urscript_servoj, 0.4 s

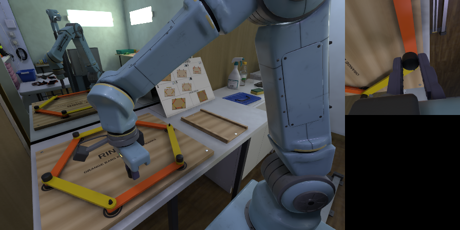R joints -46 13 1 115 -17 62 120, 337 297 100, 0 -1 -100, -100 -1 0, 23. Torso joints 412. Base. Camera 25 400 399, 70 -56 -44, -63 -77 -3
servoj([-0.8104, 0.2223, 0.0132, 2.0068, -0.2978, 1.0741, 2.1022])
rq_move(175)
set_torso([0.412])
set_base([0.000, 0.000, 0.0000])

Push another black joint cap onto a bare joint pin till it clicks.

servoj([-0.8824, 0.3280, 0.0377, 1.8911, -0.3082, 1.0815, 2.1978])
rq_move(255)
